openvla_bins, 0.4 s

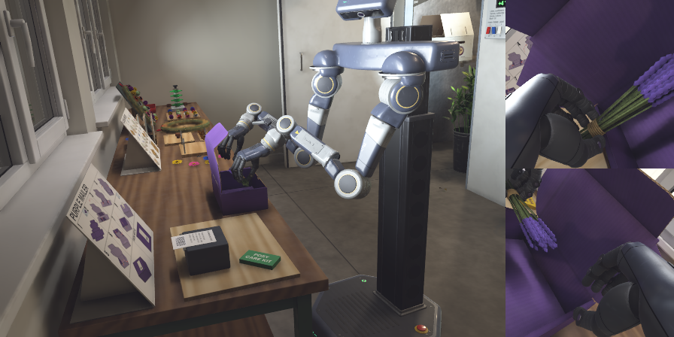R -86 -46 1708, -18 98 -3, -58 -13 -81, 28, tips 15 26 124, 21 68 125, 4 68 125, -13 68 122, -27 71 110. L -34 34 1484, -21 95 25, 96 15 22, 18, tips 16 -30 124, 21 -63 125, 4 -63 125, -13 -61 122, -28 -60 109. Base. Camera 1346, -7 -95 -30

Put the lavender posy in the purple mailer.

128 128 128 128 128 128 73 128 128 128 128 128 128 128 128 128 128 128 128 128 128 128 106 119 179 127 129 137 9 128 128 128 128 128 128 128 128 128 128 128 128 128 128 128 128 128 128
